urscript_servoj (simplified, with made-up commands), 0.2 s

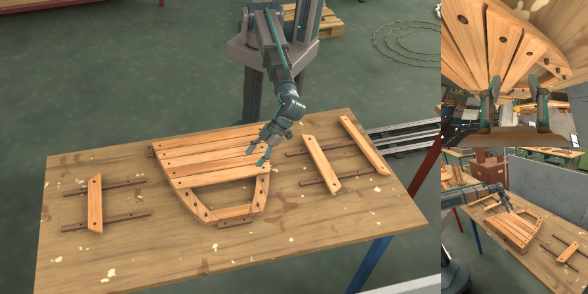R joints -41 89 79 79 -33 -79 66, 627 343 91, 49 -28 -82, 39 92 -8, 53. Torso joints 599. Base. Camera 1467 807 1156, -55 -41 -73, -59 81 0
servoj([-0.7197, 1.5538, 0.079, 0.079, -0.5785, -1.3715, 1.1566])
rq_move(113)
set_torso([0.599])
set_base([0.000, 0.000, 0.0000])

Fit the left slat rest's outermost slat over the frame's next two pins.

servoj([-0.8359, 1.5486, 0.064, 0.064, -0.6057, -1.3619, 1.0710])
set_base([0.000, 0.000, -0.0004])
